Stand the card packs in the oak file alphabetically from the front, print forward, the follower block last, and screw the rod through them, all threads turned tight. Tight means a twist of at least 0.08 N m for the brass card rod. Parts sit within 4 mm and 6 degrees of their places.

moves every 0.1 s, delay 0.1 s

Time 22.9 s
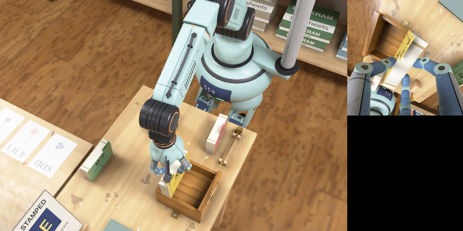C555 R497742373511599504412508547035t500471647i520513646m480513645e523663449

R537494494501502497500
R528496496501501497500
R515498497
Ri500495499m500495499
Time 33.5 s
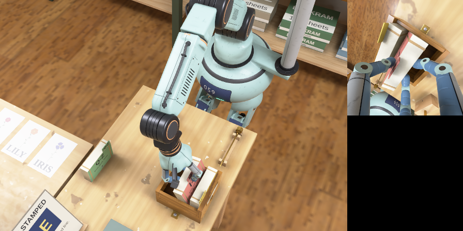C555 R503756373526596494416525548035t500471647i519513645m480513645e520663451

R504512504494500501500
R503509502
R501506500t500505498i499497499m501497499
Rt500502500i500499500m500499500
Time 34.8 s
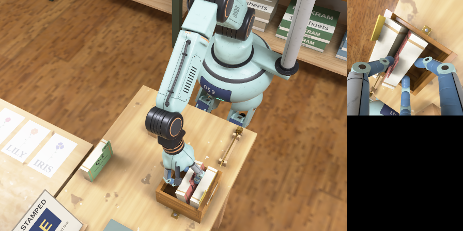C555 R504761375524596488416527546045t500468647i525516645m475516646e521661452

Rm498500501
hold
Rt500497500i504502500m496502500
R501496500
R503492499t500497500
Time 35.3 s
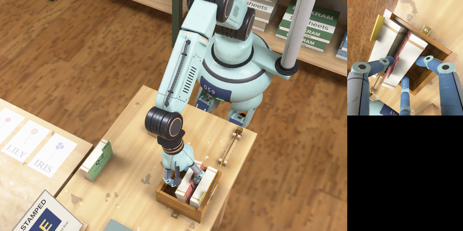C555 R504761374524596488416527546050t500466647i528517647m472516646e521661453

R506490496m498501500
R508490495i501500500
R507484496
R501478499
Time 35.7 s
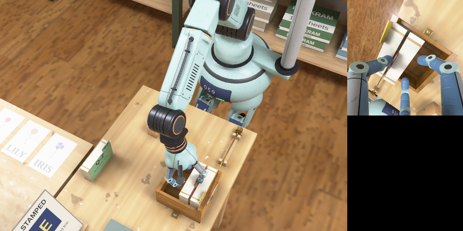C555 R506756373524596488416527547055t500464647i531518646m469518646e523659453

R483480505501500502500
R465488512502500503500
R455498515502500504500
R453504516502500504500
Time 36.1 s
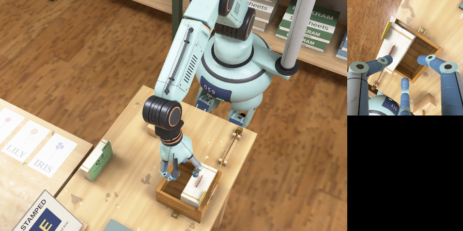C555 R496749376521597489415523547056t500464647i531518646m469518646e519659456

R452506516502500504500
R452506516502501505500
R452507516503501505500
R453507516503500505500
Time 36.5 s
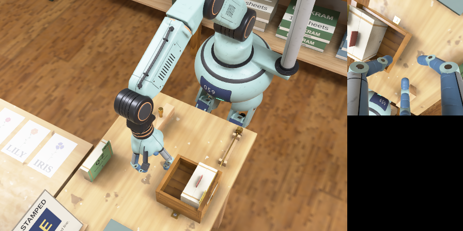C555 R475752384515599492414517548056t500464647i531518646m469518646e511663456

R453507517502500505500
R454506516502500505500
R453506516502500505500
R453507516502500504500
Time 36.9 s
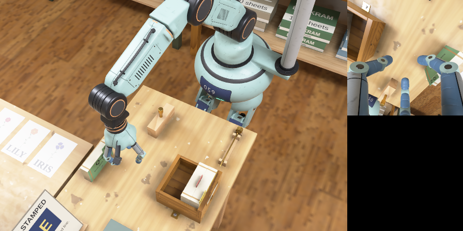C555 R457754390509599495413510549056t500464647i531518646m469518646e505667456

R453507516502500505500
R455506515502500505500
R462505513502500504500
R471504510502500503500
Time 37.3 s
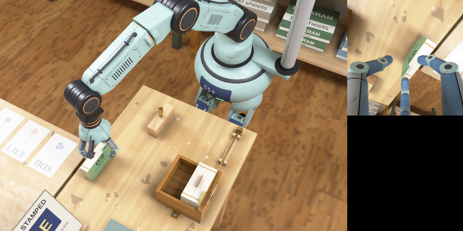C555 R436757397503600498413503549056t500464647i531518646m469518646e496674456

R484502505
hold
hold
R501500500
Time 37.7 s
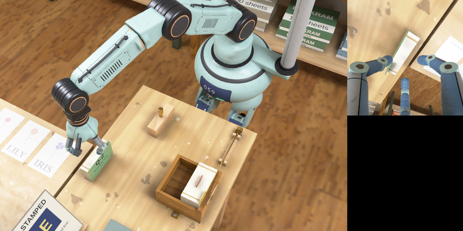C555 R428758400501600500413500549056t500464647i531518646m469518646e492679456

R500501500
R500507501
R501514501500501500500
R501520501
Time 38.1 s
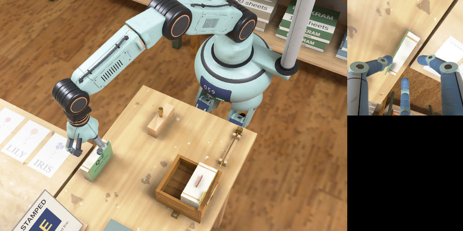C555 R428760400500600500413500549056t500464647i531518646m469518646e492679456

R500523501
R500520501
R500514500t500506500i495497500m505497500
R501508500t500512500i490494500m510494500
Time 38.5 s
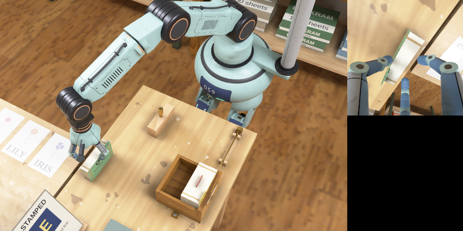C555 R428768401501600500413500550056t500464647i531518646m469518646e491681455

R500504500t500512500i490494500
R500502500t500500499i499499499m501500499
Rt500501498i498498498m502498498
Rt500503497i498497497
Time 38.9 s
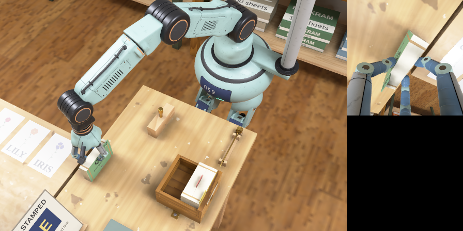C555 R429770401500600500413500550040t500471647i523514647m477514647e491682455

Rt500508498i493496498m507496498
hold
hold
R500490500i497496499m502496499
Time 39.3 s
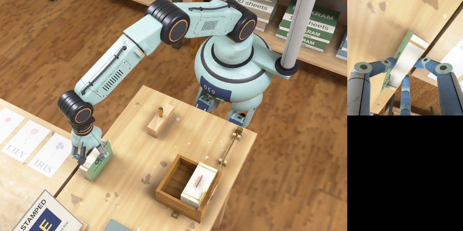C555 R429771401500600500413500550036t500471646i520514645m480514645e491682455

R501480499i498496499
R510470496499500499500t500507498i499495499
R523467493499500497500
R535472489500500496500
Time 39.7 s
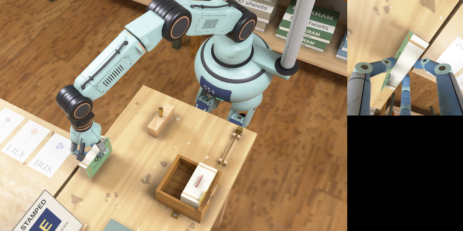C555 R432761399501600499413502550035t500471646i520513645m480513645e494676456

R545480485500500495500
R548485484500500494500m500495499
R549486484500500494500
R549486484499500493500
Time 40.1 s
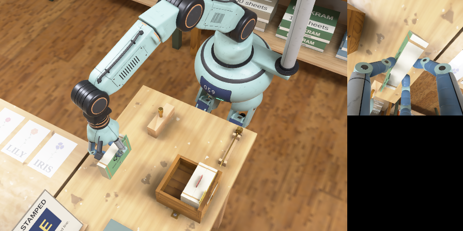C555 R449754394508600499414507550035t500471647i520513645m480513645e501670456

R549486484499500493500
R549486484499500493500
R549486484500500494500i500495499
R548487484500500494500
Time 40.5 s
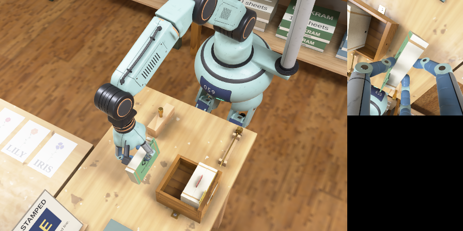C555 R473747386518598498415516550035t500471647i520513645m480513645e512663455

R546487485499500494500
R539489488499500494500
R529491491500499495500
R515495494
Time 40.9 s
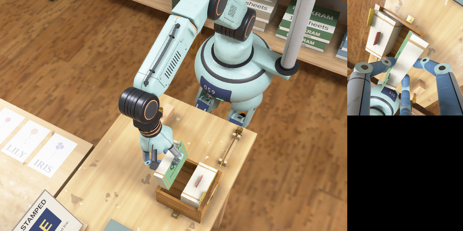C555 R491743380524597497416522549035t500471647i520513645m480513645e517661455

R504499498i500495499m499496500
hold
hold
R501506500499501499500
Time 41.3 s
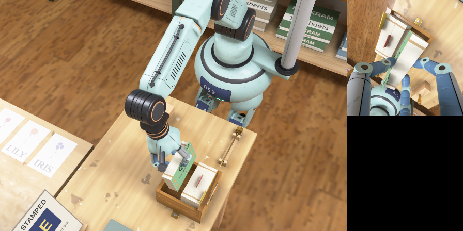C555 R495741379527596498416524549036t500471647i520513645m480513645e518661454

R503514499499501498500
R503516499
R502516499
R501513499
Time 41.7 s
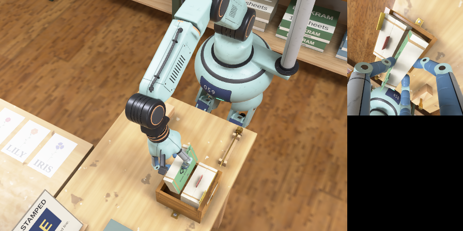C555 R496746378528596497417526549036t500471647i520513645m480513645e518662454

R500510498
R499506497
R498504496499501500500
R499505497
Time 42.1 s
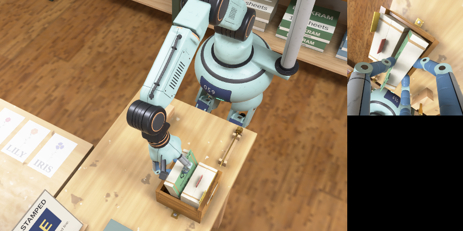C555 R496751377528596497417526549036t500471647i520513645m480513645e517664452

R501509500499500500500
R503512502496500501500
R504513504493500502500
R504512505493500502500t500508497i501495499m499495499
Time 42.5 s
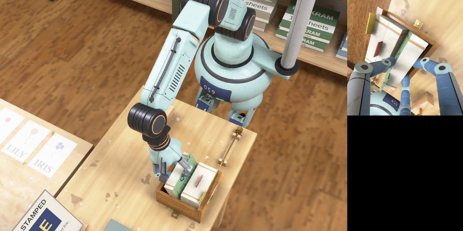C555 R496756377527596492417528549036t500471647i520513645m479513645e518662453

R503512504495500501500
R502509502497500500500
R501506501t500506498i501497500m499497500
R500503500t500502499i500499500m500499500
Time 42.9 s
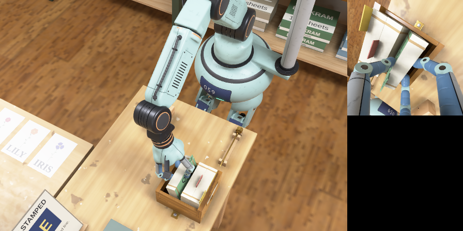C555 R497761378526596486417530547036t500471647i521513645m480513645e518661455

Rt500499500i501501500m499501500
Rt500497500i503502500m497502500
hold
Rt500498500
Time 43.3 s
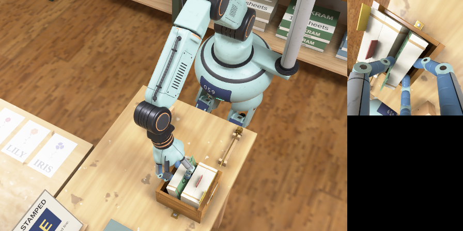C555 R497761378526596486417530547040t500469647i522514645m478514645e518661454

Rt500499500i503501501m497501501
R499500501t500501500i503501501m497501501
R498500501t500501500i503501501m496501501
Ri503501501
hold
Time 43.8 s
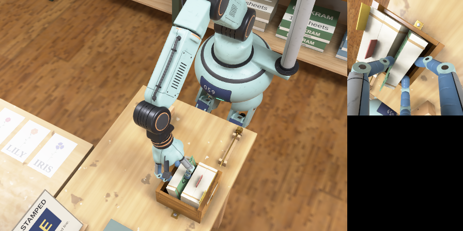C555 R497761378526595486417530547046t500468647i526515646m474516646e518661455

hold
R502496499t500496500i504502500m496502501
R504491498
R507489497
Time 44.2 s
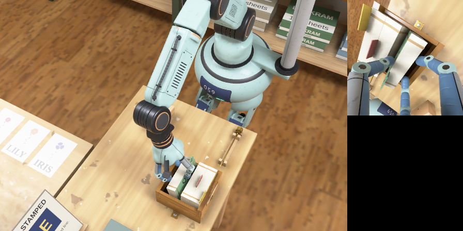C555 R498759378526595486417530547052t500465647i529517647m471517647e518660455

R509489496i502501500m498501500
R506481499500500501500
R501474507501500501500t500506500i495497500m506497500
R494481526502501503500t500502500i498499500m502499500
